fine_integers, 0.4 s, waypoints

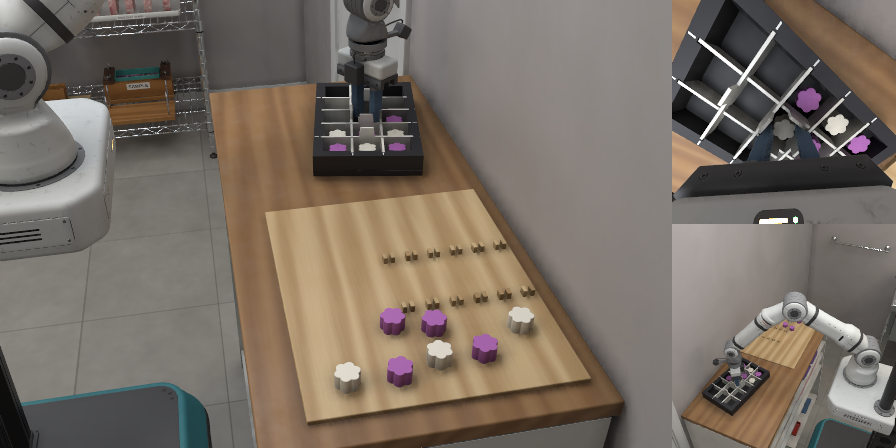R 632 209 48, 0 0 -100, 55 -83 0, 31. Base. Camera 325 -1080 723, 15 80 -57, 98 -19 -1
63180,20904,4794,-30069,-9097,80,3123,0,0,0

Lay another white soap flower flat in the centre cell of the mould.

63169,20964,4894,-30067,-9098,69,4623,14,0,0
